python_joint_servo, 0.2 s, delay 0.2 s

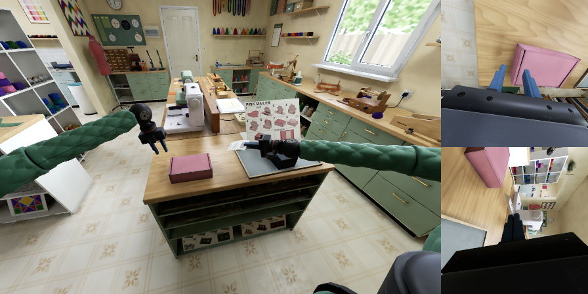R joints 74 80 -92 124 -16 3 -7, 706 -302 177, 65 73 -24, 3 28 96, 0. L joints 77 40 -75 100 87 -89 55, 799 126 151, -1 -18 -98, -6 -98 18, 36. Torso joints 682. Base. Head -14 36. Camera 147 -24 616, 78 -19 -60, -24 -97 0
right.servo_j([1.297, 1.395, -1.614, 2.156, -0.286, 0.052, -0.116])
right.gripper.move(0.000)
left.servo_j([1.336, 0.703, -1.308, 1.747, 1.510, -1.557, 0.955])
left.gripper.move(0.036)
torso.move(0.682)
base.move(0.000, 0.000, 0.000)
head.move(-0.245, 0.630)

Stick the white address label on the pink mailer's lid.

right.servo_j([1.215, 1.252, -1.570, 2.275, -0.309, -0.387, -0.122])
left.servo_j([1.337, 0.703, -1.308, 1.747, 1.510, -1.557, 0.956])
head.move(-0.246, 0.627)
